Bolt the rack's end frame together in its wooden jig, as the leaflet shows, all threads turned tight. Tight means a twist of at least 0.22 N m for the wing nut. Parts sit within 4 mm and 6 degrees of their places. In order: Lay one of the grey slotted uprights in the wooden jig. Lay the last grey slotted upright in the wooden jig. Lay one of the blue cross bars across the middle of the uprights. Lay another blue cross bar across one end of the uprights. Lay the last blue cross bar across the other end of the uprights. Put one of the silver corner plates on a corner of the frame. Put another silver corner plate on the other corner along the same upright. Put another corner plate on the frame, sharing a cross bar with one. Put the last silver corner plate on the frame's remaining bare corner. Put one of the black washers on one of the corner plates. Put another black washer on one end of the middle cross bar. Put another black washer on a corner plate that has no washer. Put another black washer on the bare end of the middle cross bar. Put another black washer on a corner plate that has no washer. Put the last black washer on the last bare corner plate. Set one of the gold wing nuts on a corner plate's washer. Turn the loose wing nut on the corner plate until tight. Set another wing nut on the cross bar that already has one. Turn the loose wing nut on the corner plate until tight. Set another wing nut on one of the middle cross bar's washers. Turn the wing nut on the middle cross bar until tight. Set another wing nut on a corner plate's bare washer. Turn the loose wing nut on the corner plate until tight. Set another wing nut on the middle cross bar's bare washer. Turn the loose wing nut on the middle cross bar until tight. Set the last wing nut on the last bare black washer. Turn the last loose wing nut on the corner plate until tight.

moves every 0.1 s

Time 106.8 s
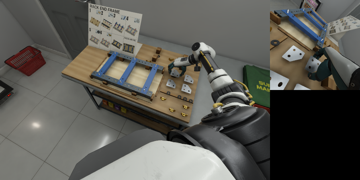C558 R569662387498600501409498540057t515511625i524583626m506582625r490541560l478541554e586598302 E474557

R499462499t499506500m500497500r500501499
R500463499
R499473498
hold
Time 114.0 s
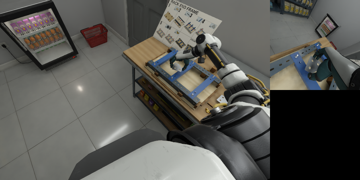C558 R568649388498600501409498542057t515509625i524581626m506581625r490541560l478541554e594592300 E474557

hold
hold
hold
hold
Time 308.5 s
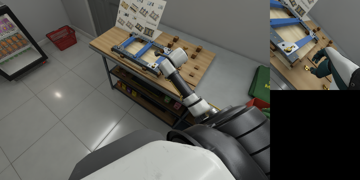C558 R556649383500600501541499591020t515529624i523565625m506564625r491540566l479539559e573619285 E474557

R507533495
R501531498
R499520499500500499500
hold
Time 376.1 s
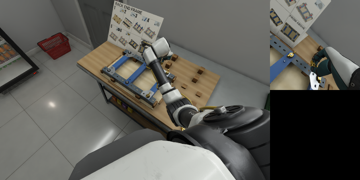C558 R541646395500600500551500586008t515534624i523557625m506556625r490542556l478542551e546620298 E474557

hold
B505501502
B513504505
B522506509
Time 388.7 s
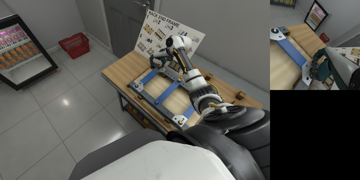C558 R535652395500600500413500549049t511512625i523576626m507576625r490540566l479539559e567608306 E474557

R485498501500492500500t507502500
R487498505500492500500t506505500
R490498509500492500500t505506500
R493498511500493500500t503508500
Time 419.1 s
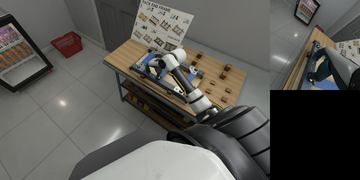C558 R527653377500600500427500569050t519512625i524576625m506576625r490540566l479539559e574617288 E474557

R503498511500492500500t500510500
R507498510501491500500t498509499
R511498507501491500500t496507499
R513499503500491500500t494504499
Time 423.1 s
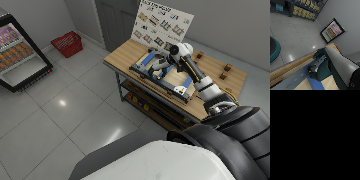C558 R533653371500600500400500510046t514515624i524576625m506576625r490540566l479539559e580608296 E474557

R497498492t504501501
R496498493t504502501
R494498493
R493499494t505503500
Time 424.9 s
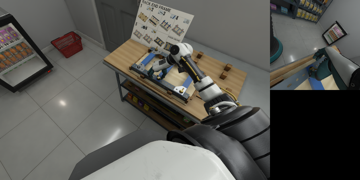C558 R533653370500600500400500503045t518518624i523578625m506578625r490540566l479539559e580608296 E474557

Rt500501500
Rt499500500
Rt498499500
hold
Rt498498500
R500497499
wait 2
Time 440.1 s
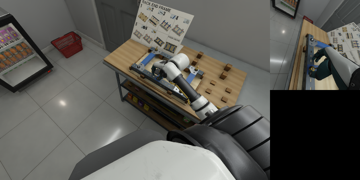C558 R534653373499600500453500588036t516518625i524569626m506568625r490541566l479539559e580617281 E474557

R502499496t499510499i500498499m500499499
R502499496500499499500t499501500i500501500m500501500
R502499496t500511500i500498500m500498500
R501499497t501511498i499493499m500493498r500500499
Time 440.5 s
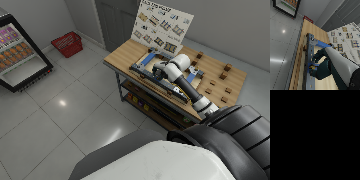C558 R535653372500600500452500588028t515523624i524566625m506565625r490541566l479539559e582616280 E474557

R501499497t500501500i500499500m500499500r500499500
R501499497t500502500i500501500m500501500
Rt501514496i499494498m500495498r500500499l500500499
R500498498t503530489i498485495m499486494r500500497l500500497
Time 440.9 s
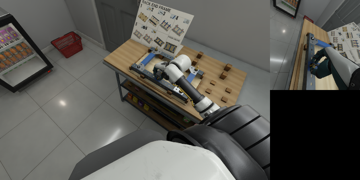C558 R536653371500600500452500588015t516532623i523562624m506562624r490540565l479539559e583615279 E474557

R499498499t499498501i501502501m500502501r500500501l500500501
Rt500502500i501504501m500499500r500501500l500499500
Rt501506498i500503501m500496498r500501498l500500498
Rt501507498i500499500m500497499r500500497
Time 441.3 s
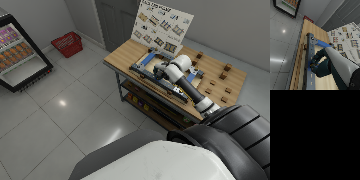C558 R536653371500600500452500588009t515536623i523559624m506560624r490541564l479539558e583615279 E474557

Ri500498500m500497500r500500497l501501497
Rt501502500i500500501m500498501r500500497l501501498
R499499500500504500500t501501500m500499500l501501498
R499499500500509500500t501500501i500501501r500501497l500500498
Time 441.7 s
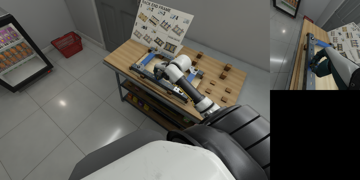C558 R536653371500600500453500588009t515535623i523558625m507560625r491541560l479540554e583615279 E474557

R499499500500514500500r499501499l500500499
R498499500500519500500t501500500i501501500m500499500r499501500l500500501
R499499500500521500500t501500500r500500502l500500502
R499500500500522500500i500501500m499499500r500500503l500500502
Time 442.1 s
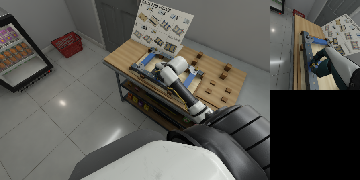C558 R536653371499600500475500597012t513533624i524559625m507561625r490541560l479540554e576620277 E474557

R499500501500522499500t503500500r500499503l500499502
R499500501500522499500l500499502
R500500500499522499500r500500502
R501500500499522500500l501500501
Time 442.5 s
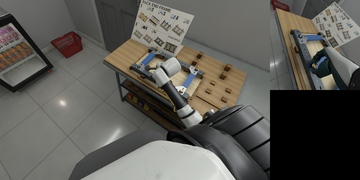C558 R536653372499600501500499600016t510531624i523560625m507562626r490541563l478539557e565626275 E474557

R501500500500519499500t506502500i500502500m499499499r500500501l501500501
R501500499500514499500
R500498499500497500500l500500501
Rr500500501
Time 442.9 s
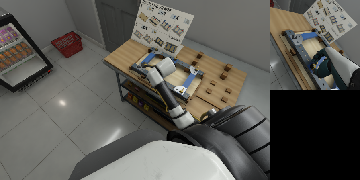C558 R536653372499600500518500598017t505530623i523562625m507564625r490541564l479539558e560627275 E474557

Rt510502501
Rm499499500
hold
R501499499
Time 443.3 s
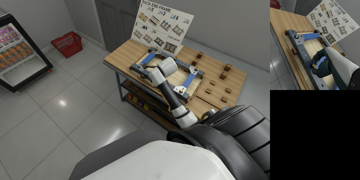C558 R535653372498600500513500599018t507530624i523562625m507564626r490541565l479539558e561627276 E474557

R503500499500503499500
R504500499499507498500
R504500499499514498500
R503500500499520498500
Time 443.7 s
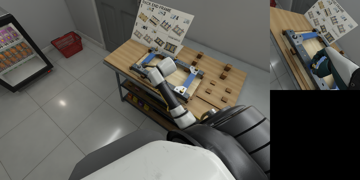C558 R536653372499600500518500598018t506530624i523562625m508564626r490541565l479539558e559628276 E474557

R500499499500499500500
hold
hold
hold
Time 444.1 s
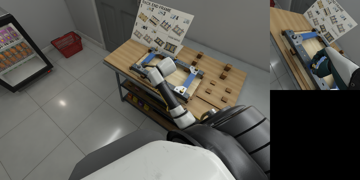C558 R536653372499600500520500598018t507530624i523562625m508564626r490541565l479539558e559627276 E474557

hold
R501500499500508499500
R502500499500516498500
R503501500500521498500
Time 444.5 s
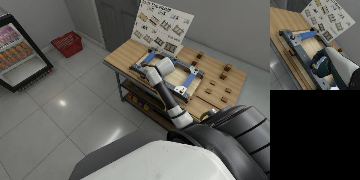C558 R536653372499600500528500596018t505530624i523562625m508564626r490541565l479539558e556628276 E474557

R499499499500498500500
hold
hold
R500498499
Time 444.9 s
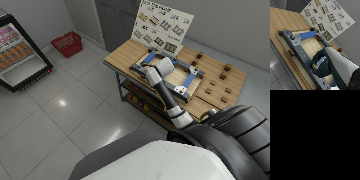C558 R536653372499600501525500597018t506530624i523562625m507564626r490541565l479539558e556628276 E474557

hold
hold
R501500498500494499500t509502500
R502500498500485499500t509500500i501502500m499500499r500500501l500500501
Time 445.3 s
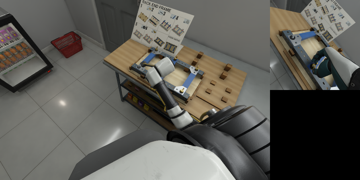C558 R536653372499600500525500597018t506530624i523562625m507564626r490541565l479539558e558628275 E474557

R503500498499479499500t509499500
R502500498499478499500i500502501m499501500
R501498498500480500500t507499501i500501500
R500496498500484500500
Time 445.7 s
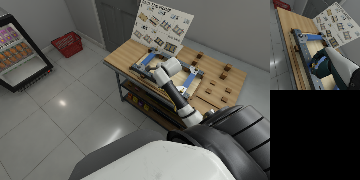C558 R536653372501600500498500600021t513529624i524564626m507565625r490541565l478539559e569624276 E474557

R499490499500489500500t504500501m499500500
R499484499500492500500t501500500
R499485499t499500499
R499490499t498500500
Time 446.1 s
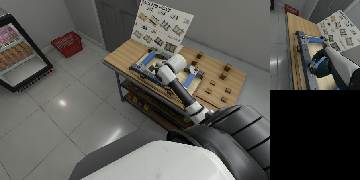C558 R536649371500600500483500598021t517529624i524564625m506565625r490541566l478539559e575620277 E474557

R499495500
hold
hold
hold
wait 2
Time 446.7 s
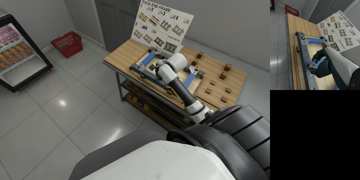C558 R537648371500600500483500599021t515528625i524564625m506565625r490541566l478539559e575620278 E474557

B495499493
B485497479
B472495462
B461493447
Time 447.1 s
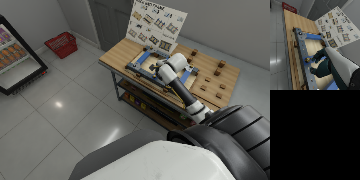C558 R538648370501600499483501599021t515528625i524564625m506565625r490541566l478539559e578620275 E474557

B453492436
B449492430
B450492431
B455493437
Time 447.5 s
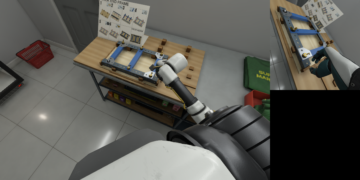C558 R536648371500600500483500598021t515528625i524564625m506565625r490541566l478539559e577620274 E474557

B462494447
B473496463
B486497480
hold
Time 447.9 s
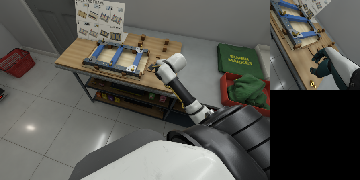C557 R535647372500600500483500598021t515528625i524564625m506565625r490541566l478539559e573621280 E474557

hold
R498500502
hold
hold
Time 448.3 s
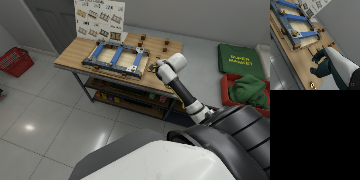C558 R537648371500600500483501599021t515528625i524564625m506565625r490541566l478539559e576620277 E474557

hold
hold
hold
hold
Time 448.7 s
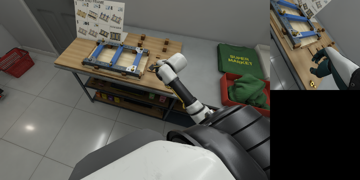C558 R536648371500600500483500599021t515528625i524564625m506565625r490541566l478539559e575620278 E474557

R507509496500504500500
R518519491500509500500
R535530483500516500500
R543531479500520500500
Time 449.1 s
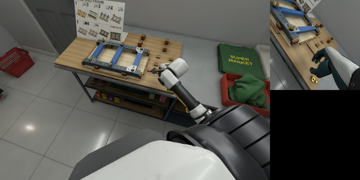C558 R543654368500600500494500600021t515528625i524564625m506565625r490541566l478539559e581619273 E474557

R538525480500517500500
R525514487501512500500
R511504494
hold
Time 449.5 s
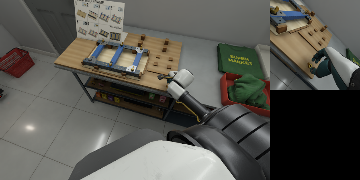C558 R554662363500600500512500599021t515528625i524564625m506565625r490541566l478539559e589614266 E474557

hold
hold
hold
R499501500
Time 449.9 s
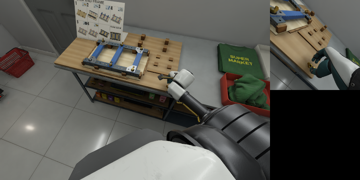C558 R555662363500600500512500599021t515528625i524564625m506565625r490541566l478539559e590613266 E474557

R499503501
R499509501
R499513500
R499515499
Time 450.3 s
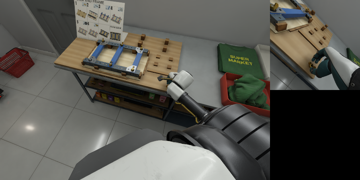C558 R555665363500600500511500599021t515528625i524564625m506565625r490541566l478539559e587615265 E474557

R499512499
R498507500
hold
hold
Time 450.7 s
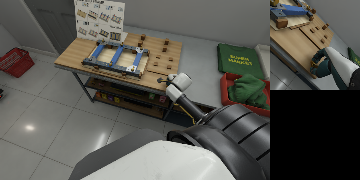C558 R555668363500600500511500599021t515528625i524564625m506565625r490541566l478539559e585617265 E474557

hold
Rt500507500i500496501m501495500
hold
Rt501508499i500495500m500495500
Rt501508499i500493499m500494500
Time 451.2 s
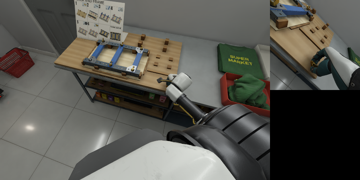C557 R555668363500600500511500599013t514532625i524560626m507560626r490541566l478539559e585617265 E474557

Rt501507499i500493499
Rt500503499i500499500m500499499
Rt501509497i499498499m499497498
Rt501514495i498496498m499495497r500500497l501500497
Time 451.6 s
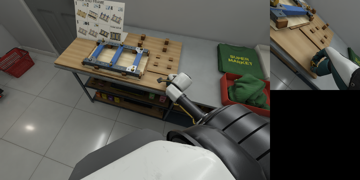C558 R555668363500600500511500599010t515533625i524558626m506559626r490541566l478539559e585617265 E474557

Rt502517494i498493497m500493497
Rm500493497r500500497
Rt502515495i499492497r500500497l501501498
Rl501501498
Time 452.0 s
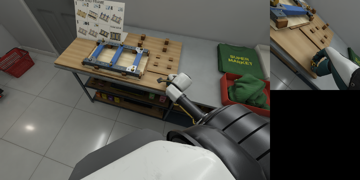C558 R555668363500600500511500599008t515535624i524558625m506558625r490541562l479540556e585617265 E474557

Rr500500497l500500498
Rr500500497l500500498
hold
Rr500501498l500501498
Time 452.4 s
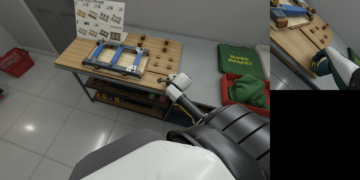C558 R555668363500600500511500599008t515535624i524558625m506558625r490541558l479540553e585617265 E474557

R499497500
R499494500
R499487501r499501498l500501499
R498479500
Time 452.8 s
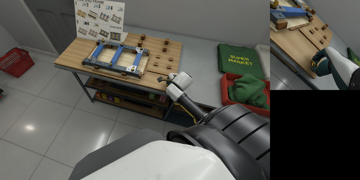C558 R555665363500600500512500599008t515535624i524558625m506558625r490542556l478541551e586616265 E474557

R499467500
R499458500
R499456500
R498462500
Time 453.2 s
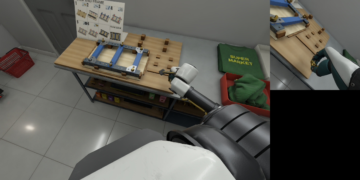C558 R555651363500600501512499599008t515535624i524558625m506558625r490542556l478542551e596606270 E474557

R498476500
hold
hold
hold
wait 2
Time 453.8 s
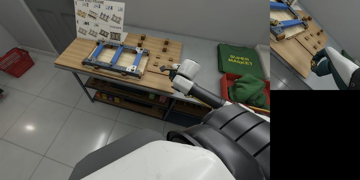C558 R555647363500600500511500599008t515535624i524558625m506558625r490542556l478542551e601599274 E474557

hold
R498499501
hold
hold
hold
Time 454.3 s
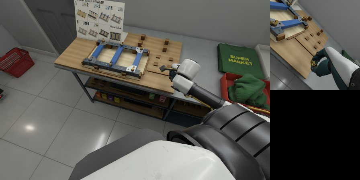C558 R554647363500600500511500599008t515535624i524558625m506558625r490542556l478542551e601600274 E474557

B502501503
B509503513
B519505528
R496500503 B528508542
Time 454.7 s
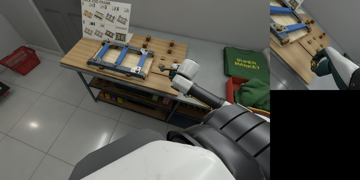C557 R554646364500600501511499599008t515535624i524558625m506558625r490542556l478542551e600601273 E474557

B536512554
B543515563
B547516569
B548516572
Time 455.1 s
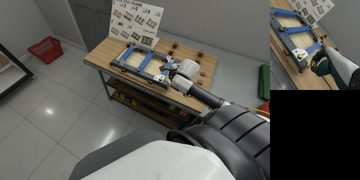C558 R554647363500600500511500599008t515535624i524558625m506558625r490542556l478542551e602601268 E474557

B547516572
B545516568
B541514560
B533511549
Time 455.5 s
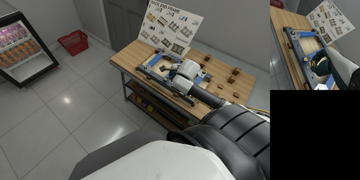C558 R555647362500600500511500599008t515535624i524558625m506558625r490542556l478542551e603600269 E474557

B524507536
B514504522
R502498496
hold
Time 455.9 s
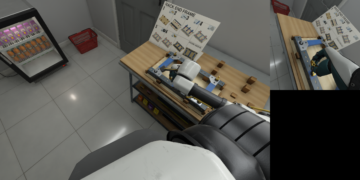C558 R555647362500600500511500599008t515535624i524558625m506558625r490542556l478542551e603599273 E474557

hold
Rt503514496i498492497r500501500
hold
hold
